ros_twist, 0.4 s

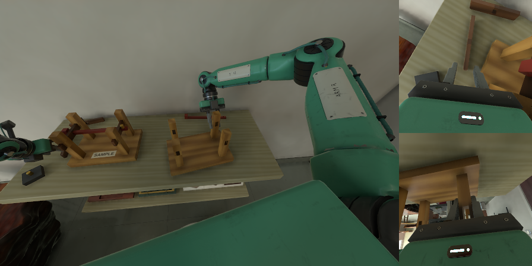R 537 -225 102, -64 2 -77, -4 -100 0, 28. L 632 489 63, 55 4 -84, 9 -100 1, 40. Base. Camera 125 -20 548, 64 -20 -74, -30 -96 0

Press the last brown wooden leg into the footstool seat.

right_twist: {linear: {x: 0.007, y: 0.004, z: 0.038}, angular: {x: 0.00, y: 0.00, z: 0.00}}
right_gripper: {position: 0.001}
left_twist: {linear: {x: 0.003, y: -0.001, z: -0.002}, angular: {x: 0.00, y: 0.00, z: 0.00}}
left_gripper: {position: 0.040}
cmd_vel: {linear: {x: 0.000, y: 0.000}, angular: {z: 0.000}}
